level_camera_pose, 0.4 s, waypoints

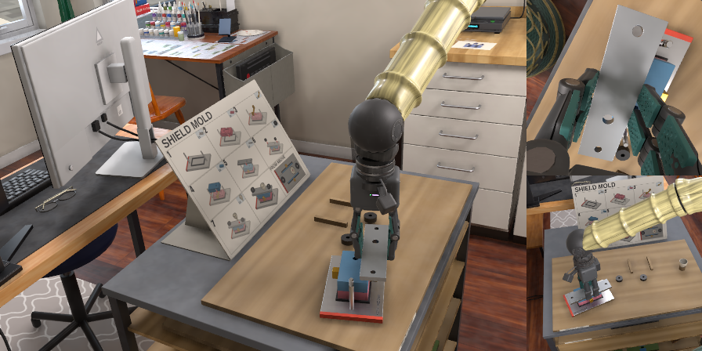R 153 577 823, 1 100 1, -98 0 22, 44. Camera 698, -4 46 89, 100 9 0
R538644456501600501402500522044

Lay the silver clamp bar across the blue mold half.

R537644456500600500403500523039
